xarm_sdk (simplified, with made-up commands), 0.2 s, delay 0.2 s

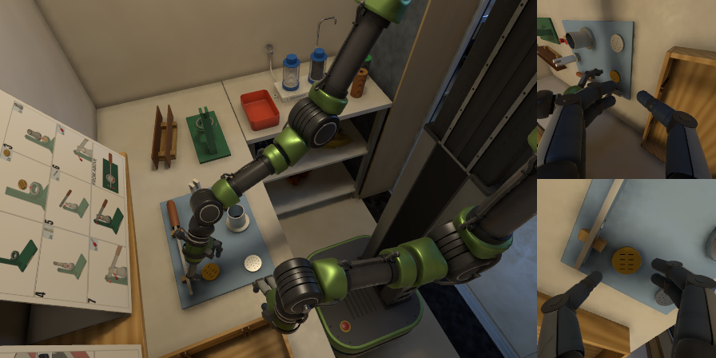R 619 -65 76, -2 -1 -100, -75 -66 2, 68, tips 0 -43 146, 12 42 146, -12 42 146. L 499 121 198, 20 -56 -80, 6 83 -56, 28, tips 0 23 145, 12 -22 147, -12 -22 147. Base. Camera 553 363 993, -18 -58 -80, -94 33 -2
right.set_servo_cartesian([618.5, -65.3, 76.1, 178.9, 0.1, -48.9])
right.set_gripper_position(456)
right.move_thumb(0.0, -42.8, 145.7)
right.move_index(11.5, 42.0, 146.3)
right.move_middle(-11.5, 42.0, 146.3)
left.set_servo_cartesian([499.0, 121.5, 197.8, -145.1, 11.5, -176.2])
left.set_gripper_position(188)
left.move_thumb(0.0, 23.0, 145.4)
left.move_index(11.5, -22.1, 146.5)
left.move_middle(-11.5, -22.1, 146.5)
base.move(0.0, 0.0, 0.0)

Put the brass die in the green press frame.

right.set_servo_cartesian([622.7, -63.6, 65.0, 179.1, 0.0, -48.6])
right.set_gripper_position(460)
right.move_thumb(0.0, -43.0, 145.4)
right.move_index(11.5, 42.4, 146.2)
right.move_middle(-11.5, 42.4, 146.2)
left.set_servo_cartesian([498.3, 121.4, 198.2, -145.0, 11.5, -176.2])
left.set_gripper_position(192)
left.move_thumb(0.0, 23.4, 145.3)
left.move_index(11.5, -22.4, 146.6)
left.move_middle(-11.5, -22.4, 146.6)
